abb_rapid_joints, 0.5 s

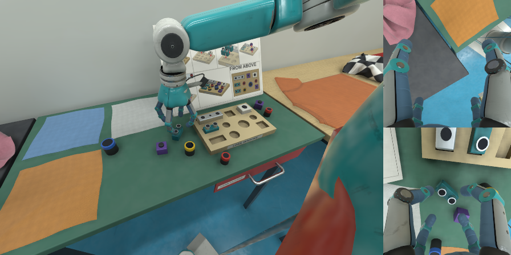R joints 45 49 -65 101 61 -79 -63, 412 -243 843, 1 1 -100, -53 85 0, 57, tips 0 -36 123, 36 0 123, 0 35 123, -36 0 123. L joints 79 59 -73 103 -88 85 -42, 459 234 1050, 0 -1 -100, -21 -98 1, 126, tips 0 73 123, 73 0 123, 0 -73 123, -73 0 123. Torso joints 538. Base. Head -42 44. Camera 137 -55 1136, 53 -48 -70, -67 -74 0
T_ROB_R: MoveAbsJ [45.1,48.9,-65.0,101.1,61.4,-78.7,-62.6], vmax, fine, tool0;
T_ROB_R: g_MoveTo 57.5;
T_ROB_R: Set_thumb [0.0,-35.5,123.0];
T_ROB_R: Set_index [35.8,0.0,123.1];
T_ROB_R: Set_middle [0.0,35.3,123.4];
T_ROB_R: Set_ring [-36.2,0.0,122.9];
T_ROB_L: MoveAbsJ [78.5,59.1,-73.3,103.3,-88.0,85.2,-41.9], vmax, fine, tool0;
T_ROB_L: g_MoveTo 126.1;
T_ROB_L: Set_thumb [0.0,72.7,123.1];
T_ROB_L: Set_index [72.8,0.0,123.1];
T_ROB_L: Set_middle [0.0,-72.8,123.1];
T_ROB_L: Set_ring [-72.8,0.0,123.1];
Set_torso [538.2];
Set_base [0.0,0.0,0.0];
Set_head [-42.1,44.0];

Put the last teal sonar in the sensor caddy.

T_ROB_R: MoveAbsJ [43.0,46.5,-66.6,96.8,58.6,-74.9,-64.2], vmax, fine, tool0;
T_ROB_R: g_MoveTo 57.6;
T_ROB_R: Set_thumb [0.0,-36.1,123.7];
T_ROB_R: Set_index [35.4,0.0,123.6];
T_ROB_R: Set_middle [0.0,35.2,123.5];
T_ROB_R: Set_ring [-36.5,0.0,122.8];
Set_base [-0.2,0.0,0.0];
Set_head [-42.0,44.0];
